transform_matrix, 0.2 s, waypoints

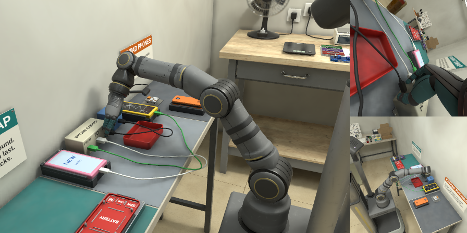R 551 22 887, 31 6 -95, -19 98 0, 17, tips 14 18 105, 13 60 105, 6 36 59. Base. Camera 68 742 1377, 31 -83 -46, -94 -35 0
matrix: -0.933 -0.191 0.306 0.551 -0.181 0.982 0.060 0.022 -0.312 0.001 -0.950 0.887; gripper: 0.017; thumb: 0.014 0.018 0.105; index: 0.013 0.060 0.105; middle: 0.006 0.036 0.059
base: 0.000 0.000 0.000

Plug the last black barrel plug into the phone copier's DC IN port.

matrix: -0.934 -0.182 0.307 0.551 -0.173 0.983 0.056 0.022 -0.313 -0.001 -0.950 0.887; thumb: 0.012 0.019 0.104; index: 0.012 0.061 0.105; middle: 0.005 0.036 0.062
